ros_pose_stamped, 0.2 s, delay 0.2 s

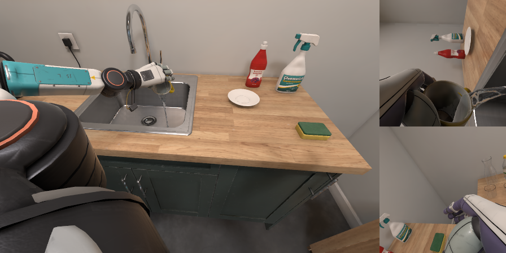R 491 -28 331, 52 74 -42, 76 -63 -18, 93, tips 15 -10 122, 21 103 119, 4 105 123, -13 105 119, -28 101 98. L 392 597 123, 60 56 -57, -80 47 -38, 74, tips 16 -2 123, 21 -94 122, 4 -87 123, -13 -86 120, -28 -86 105. Camera 95 64 439, 47 55 -69, 77 -64 0
right_pose: {position: {x: 0.4909, y: -0.0279, z: 0.3310}, orientation: {x: -0.782, y: -0.316, z: -0.449, w: 0.295}}
right_gripper: {position: 0.0931}
right_thumb: {thumb_x: 0.0148, thumb_y: -0.0097, thumb_z: 0.1220}
right_index: {index_x: 0.0213, index_y: 0.1034, index_z: 0.1191}
right_middle: {middle_x: 0.0039, middle_y: 0.1051, middle_z: 0.1229}
right_ring: {ring_x: -0.0126, ring_y: 0.1054, ring_z: 0.1195}
right_little: {little_x: -0.0284, little_y: 0.1015, little_z: 0.0984}
left_pose: {position: {x: 0.3919, y: 0.5974, z: 0.1234}, orientation: {x: -0.510, y: 0.726, z: 0.062, w: 0.458}}
left_gripper: {position: 0.0738}
left_thumb: {thumb_x: 0.0155, thumb_y: -0.0018, thumb_z: 0.1231}
left_index: {index_x: 0.0208, index_y: -0.0938, index_z: 0.1218}
left_middle: {middle_x: 0.0044, middle_y: -0.0873, middle_z: 0.1232}
left_ring: {ring_x: -0.0127, ring_y: -0.0857, ring_z: 0.1196}
left_little: {little_x: -0.0278, little_y: -0.0859, little_z: 0.1053}

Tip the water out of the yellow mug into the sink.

right_pose: {position: {x: 0.4909, y: -0.0283, z: 0.3312}, orientation: {x: -0.782, y: -0.316, z: -0.449, w: 0.295}}
left_pose: {position: {x: 0.3905, y: 0.5966, z: 0.1233}, orientation: {x: -0.420, y: 0.725, z: 0.148, w: 0.526}}
left_gripper: {position: 0.0588}
left_thumb: {thumb_x: 0.0168, thumb_y: -0.0458, thumb_z: 0.1131}
left_index: {index_x: 0.0207, index_y: -0.0803, index_z: 0.1238}
left_middle: {middle_x: 0.0045, middle_y: -0.0703, middle_z: 0.1209}
left_ring: {ring_x: -0.0124, ring_y: -0.0823, ring_z: 0.1195}
left_little: {little_x: -0.0278, little_y: -0.0866, little_z: 0.1050}
